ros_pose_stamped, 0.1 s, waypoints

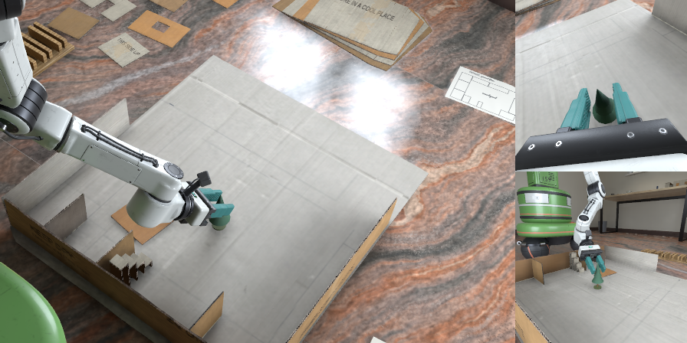R 693 -180 89, 79 -26 -56, -31 -95 0, 38. Camera -175 -766 1466, 55 32 -77, 58 -81 8
pose: {position: {x: 0.6929, y: -0.1798, z: 0.0888}, orientation: {x: 0.872, y: -0.139, z: 0.463, w: 0.076}}
gripper: {position: 0.0376}

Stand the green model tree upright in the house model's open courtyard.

pose: {position: {x: 0.6844, y: -0.1771, z: 0.0955}, orientation: {x: 0.871, y: -0.143, z: 0.464, w: 0.074}}
gripper: {position: 0.0776}
